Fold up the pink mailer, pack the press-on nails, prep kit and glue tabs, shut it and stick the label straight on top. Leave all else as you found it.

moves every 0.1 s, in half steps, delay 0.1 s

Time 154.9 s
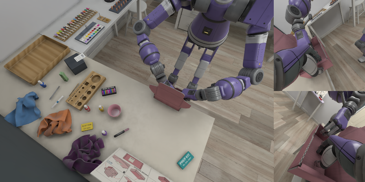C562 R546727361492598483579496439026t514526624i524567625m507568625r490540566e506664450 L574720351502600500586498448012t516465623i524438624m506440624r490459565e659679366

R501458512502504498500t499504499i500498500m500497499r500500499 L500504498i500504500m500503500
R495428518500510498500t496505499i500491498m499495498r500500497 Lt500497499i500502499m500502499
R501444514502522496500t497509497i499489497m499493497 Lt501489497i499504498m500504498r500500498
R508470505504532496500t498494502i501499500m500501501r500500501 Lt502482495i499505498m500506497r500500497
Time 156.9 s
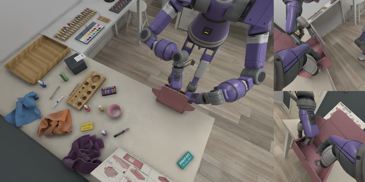C562 R558708362499600505482504402021t515528625i524565625m506565625r490541566e518675443 L579722346502600499587498450005t515463623i523443624m506443624r490458556e661678365

R512494497504534496500 L506500494
R512494497504532496500 L506500494
R508496499504520498500 L504502496
L502502498
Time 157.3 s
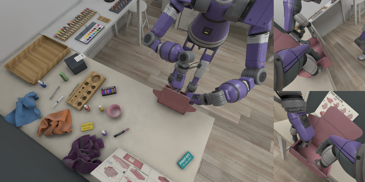C562 R561706361504600507458509410020t515529625i524564625m506565625r490541566e523677437 L580721345502600499587498451005t515463623i523443624m506443624r490458556e662677365

hold
L500500500
hold
hold
L500498502
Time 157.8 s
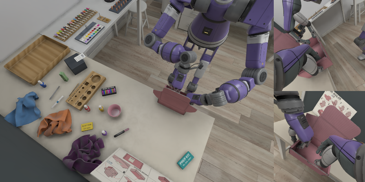C562 R561706361505600508455509411020t515529625i524564625m506565625r490541566e525677436 L580722344502600499587498451005t515463623i523443624m506443624r490458556e662677365

L502498502
hold
hold
hold
B503498500
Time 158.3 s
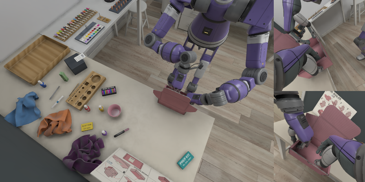C562 R561706361505600508455509411020t515529625i524564625m506565625r490541566e524677436 L580721345502600499587498451005t515463623i523443624m506443624r490458556e663677365

B511493500
R498502498 B523486500
R494504496500500500500 B535478500
B544472500
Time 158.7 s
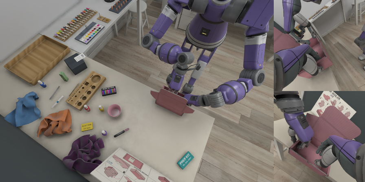C562 R555706358504600508455509411020t515529625i524564625m506565625r490541566e520677434 L574721341502600499587498451005t515463623i523443624m506443624r490458556e658677363

B549469501
B551468501
Lt500487496m499508496r500499500 B549470500
L500500500 B543473500
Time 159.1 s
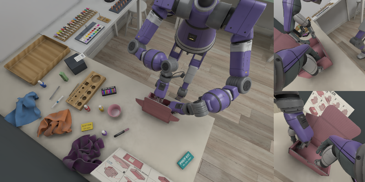C562 R531706346504600508455509411020t515529625i524564625m506565625r490541566e498677423 L551721329502600499587498451005t515463623i523443624m506443624r490458556e636677352

B534478500
Lt501486495i499507498m500509496 B524485500
B513492500
hold
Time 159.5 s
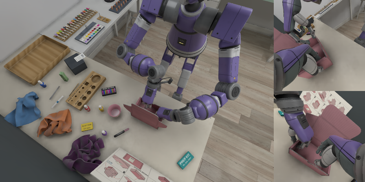C562 R516706338505600508455509411020t515529625i524564625m506565625r490541566e481677414 L536722322503600499587497451005t515463623i523444624m506444624r490457556e619677343

hold
hold
R500500500
hold
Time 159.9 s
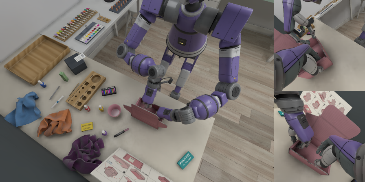C562 R517706339504600508455509411020t515529625i524564625m506565625r490541566e480677414 L536721322502600499587498451005t515464624i523444624m506444624r490457556e618677343

hold
hold
R504534472500498500500
R504568444
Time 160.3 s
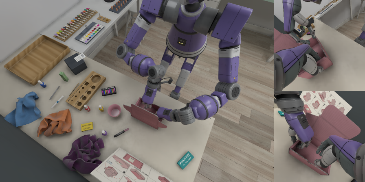C562 R517707338504600508455509411020t515529625i524564625m506565625r490541566e480677414 L536721322502600499587498451005t515464624i523444624m506444624r490457556e618677343

R498584442498498500500 L500500498
R491584453 L500500498500498500500t500490497i500505498m499506497
R492560475 Lt500497499i500502499m500502499
R497532492 L500498500500498502500t500501500i500499500m500499500
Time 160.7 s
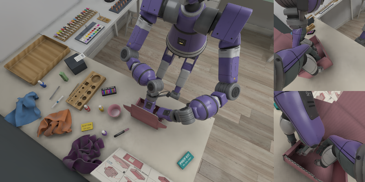C562 R516724327504600508457509410020t515529625i524564625m506565625r490541566e486680411 L536721322502600499588498452005t515464624i523444624m506444624r490457556e618677343

R498520500 L500498498t500501500i499498500
R500520500i500501500e498500502 Lt500499500i499500500
R500518502502500500500m500502500 L498498496500498500500t500500499i500499500m500499500
Rm500503501 L498498496t500502500i500498500m500498500
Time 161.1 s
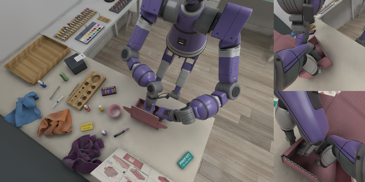C562 R516727326504600506456507410018t515529625i524563624m506562625r490541566e487680411 L536721322502600499588498452009t515466624i523442625m506442625r490457556e619677343

Ri500503502m500504501 L500492496500498502500t500507500i501492500m500491500r500501503
Rm500505501 L500482498502498502500t500504500i500496500m500495500r500502505
Ri500504502 L502460496506490500500t500508500i501492500m500492500r500502506
R498518504m501506501 L505442492510480499500t500503500i500497500m500497500r500501505
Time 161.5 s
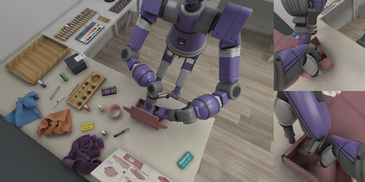C562 R516727326504600505456506410018t515529625i523562625m506562625r490541566e486680411 L536718321501600500589500455020t515470624i523436625m506436625r490459560e619677343

Ri501505501 L513446489514472497500t500507501i500493501m500493501r500501505
L519458487514466497500t500503501i500497501m500497501
Ri501506502m501506502 L521474485514466499500t500506500i500494500m500494500
L525484484514466499500t500502500i500498500m500498500r500500501
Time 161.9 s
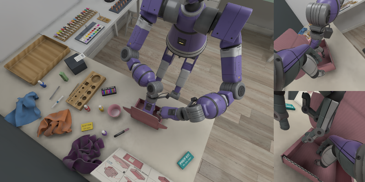C562 R516727326504600505456506410019t515529625i523563625m506563625r490541566e486680411 L539707320501599510597502476032t515477625i523430626m506430626r490460565e623675341

Ri501506502m500507502 L525488484514464501500t500505500i500494500m500495500
Ri501507502 L525490484514466501500t500502500i500498500m500498500
L527488484514466501500t500506500i500494500m500494500
L525488484512466501500t500502500i500499500m500499500
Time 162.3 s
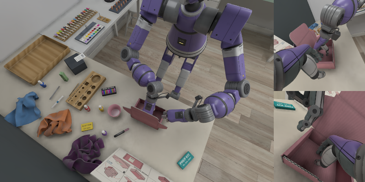C562 R516727326504600505457507410019t515529625i523563625m506564625r490541566e486680411 L545704317496598520600503502040t515481624i523426625m507425625r490460566e630674343

Ri501508502 L525490486512464499500t500506500i500494500m500494500
Rm501507502 L525490486514464499500t500502500i500498500m500498500
Rm501508502 L527490486514466501500t500506500i500494500m500494500
Ri502509502 L525490484514466501500t500502500i500499500m500499500
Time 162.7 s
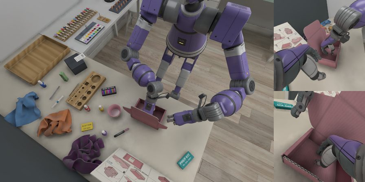C562 R516727326504600505457507410019t515529625i523563625m506564625r490541566e486680411 L551701314489595528595502530049t515485624i523421625m507421625r490460566e637674346

L515492481512466503500t500506500i500495500m500495500
L503494480508466505500t500502500i500498500m500498500
L497496480508466505500t500505500i500494500m500494500
Ri502509502m500508502 L495496480508464507500t501502500i500498500m500498500
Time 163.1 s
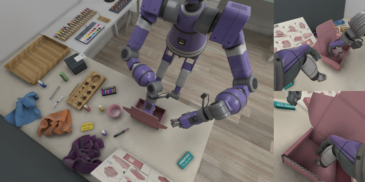C562 R516727326504600506457507410019t515529625i524563625m507564625r490541566e486680411 L553699311479593531584501554058t514490624i523417625m507417625r490460566e642674350

Ri502510502 L495498480508466507500t501505500i500495500m500495500
L495498478508466507500t500502500i500498500m500498500
L490498471508466505500t500504500i500496500m500496500
L480498465508470507500t500499500i500501500m500501500
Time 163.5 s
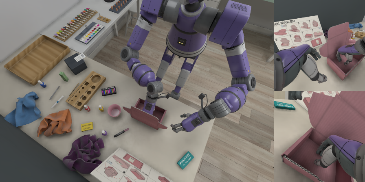C562 R516727326504600506457507410020t515529625i524564625m506565625r490541566e486680411 L552698306466589530567501574066t515494624i523412625m507412625r490460566e642676353

L467500454506484506500t500499500i500501500
Ri502510503 L458502445504494504500t500498500i500503500m500503500
L452500443504498504500t500498500i500501500m500501500
Ri502511503 L450502443504502506500t500493500i500503500m500503499r500500499
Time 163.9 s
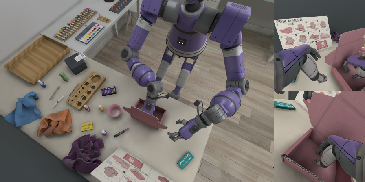C562 R516727326504600506457507410020t515529625i524564625m506565625r490541566e486680411 L544698296459586530558500581065t515493624i523414625m507413625r490460566e634678349

Ri502511502m500507502 L448506444505504510500t500496500i500504500m500505500r500500501
L445512452509506515500t500496500i500505500r500500501
Ri502512502m500506502 L437522480515508519500t500499500i500501500m500501500r500500501
L435526506519508523500t500493500i500503500m500502500r500500499
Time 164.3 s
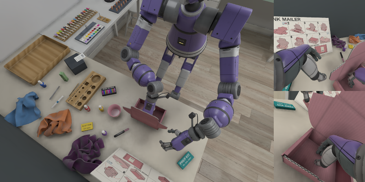C562 R516727326504600505457506410020t515529625i524564626m506566625r490541566e486680411 L532699286453580537562500579055t515488625i523418625m507418625r490460567e620677342

Ri502512502 L464520522513504515500t500499500i500501500r500500499
L498508528505502508500t500493500i500505500m500505500r500500498
L518504531502500504500t500502500i500501500m500501500r500500501
Ri502513502m500505502 L518504531r500500501
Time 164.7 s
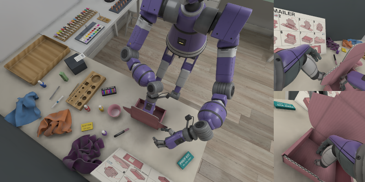C562 R516727326504600505457506410020t515529625i523564626m506566625r490541566e486680411 L527702292446572545564500577048t515483625i523421625m507421625r490460565e614679344

L509502519502500500500t499505500r500500501
Lt500505500
L500502498t500506500
Lt501507500
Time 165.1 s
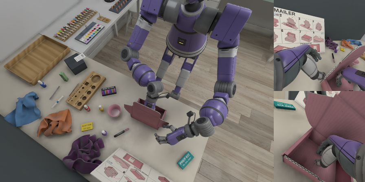C562 R516727326503600505457506410021t515529625i524565626m506566626r490541566e486680411 L528702295446571545564500577049t514484624i523420625m507420625r490460566e618681347

Ri502511501m500504502
Rm500504501 L500502502t500506500
Ri502510501 L505502514502498502500
Rm500503501 L510502529504496504500
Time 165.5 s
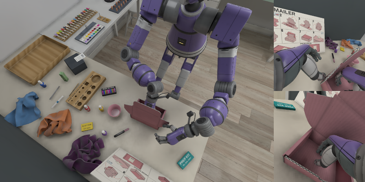C562 R516727326503600505457506410022t515529625i524568625m506566626r490541566e486680411 L529702296446571545564500577051t514486624i523420625m507420625r490460566e619681347

Ri502507502 L506500536504496504500t501506500
L497500538504494504500t502505500i500501500m500501500
Ri501506502 L488500533506492506500t504506500
Ri501506501 L480498531506490506500t503501500i500503500m500503500
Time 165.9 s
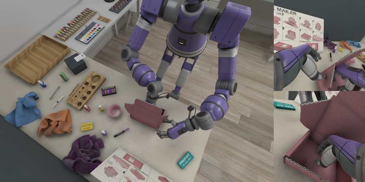C562 R516727326503600505457506410022t515529625i524568626m506565626r490541566e486680411 L529702303441568544560501580050t512485624i523420625m507420625r490460566e623684353

Ri501505501m500503501 L478498523506490506500t503497500i500501500m500501500
L481500515506492506500t502490500i500503500m500503500r500500498
Ri501504502 L483498509504494504500t502485499i500506500m500505499r500500497
Ri501503502 L486498507502496502500t502487498i500506499m500506498r500500497
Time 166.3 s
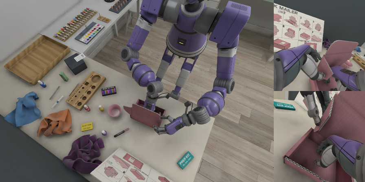C562 R516727326504600505457506410022t515529625i524567626m506565626r490541566e486680411 L526701308436564543555500583044t514481624i523423625m507423625r490460565e623688357

Ri501503501 L486500507502496502500t502488498i500507499m500506499r500500497
L488500505502496502500t502499500i500501500m500501500r500500497
Ri500503501m500502500 L488498503502496502500t501500501i500502500m500502501r500500497
R500520506i500503501 L488498501t501501501m500502500r500499498
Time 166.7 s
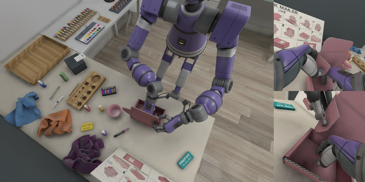C562 R516727325504600505457506410022t515529625i524566626m506566626r490541566e486680411 L523700309433562542553500585028t514471622i523429625m507428624r490460561e622689359

Ri500502501 L490500501500498502500t502499500i500502500
L492500499t502497500i500502500m500503500
Rm501501500 L492498499500496500500i500502500
Ri500502500 L492498499i500502500
